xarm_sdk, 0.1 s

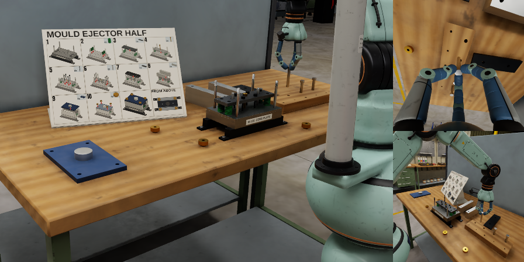R 470 -271 1048, -1 -1 -100, 96 -28 0, 10, tips 0 -13 146, 11 6 146, -11 7 146. Base. Camera -540 974 1380, 72 -60 -35, -63 -78 4
arm.set_servo_cartesian([470.1, -271.3, 1047.9, -179.8, 0.6, 74.0])
arm.set_gripper_position(60)
arm.move_thumb(0.0, -12.8, 145.7)
arm.move_index(11.4, 6.5, 145.5)
arm.move_middle(-11.3, 6.7, 145.5)
base.move(0.0, 0.0, 0.0)

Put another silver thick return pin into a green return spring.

arm.set_servo_cartesian([458.2, -243.7, 1061.9, -179.8, 0.6, 72.0])
arm.set_gripper_position(0)
arm.move_thumb(0.0, -2.7, 140.6)
arm.move_index(-1.6, -0.5, 137.5)
arm.move_middle(1.8, -1.3, 137.5)
base.move(0.0, 0.1, 0.0)
